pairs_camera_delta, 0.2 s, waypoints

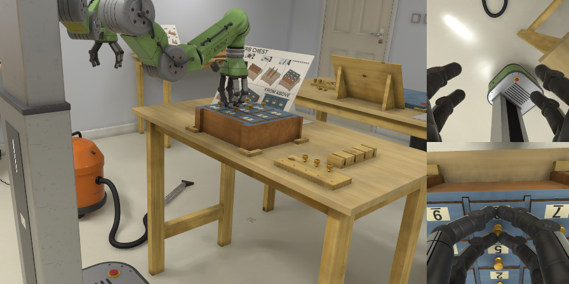R 62 -130 1347, -4 95 32, -62 -28 74, 0, tips 18 -9 147, 18 6 147, -18 7 147, -18 -8 147. L -451 -332 1722, -4 95 32, 98 10 -18, 83, tips 18 49 146, 18 -50 146, -18 -49 147, -18 50 147. Base. Camera 435, 4 -95 -32

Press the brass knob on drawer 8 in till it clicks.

R: position x=-1 y=+8 z=+2 thumb thumb_x=+0 thumb_y=+1 thumb_z=+0 index index_x=+0 index_y=-2 index_z=+0 middle middle_x=+0 middle_y=-2 middle_z=+0 ring ring_x=+0 ring_y=+1 ring_z=+0 | L: position x=+0 y=+0 z=+0 grip=+1 thumb thumb_x=+0 thumb_y=+1 thumb_z=+0 index index_x=+0 index_y=+0 index_z=+0 middle middle_x=+0 middle_y=-1 middle_z=-1 ring ring_x=+0 ring_y=+1 ring_z=+0
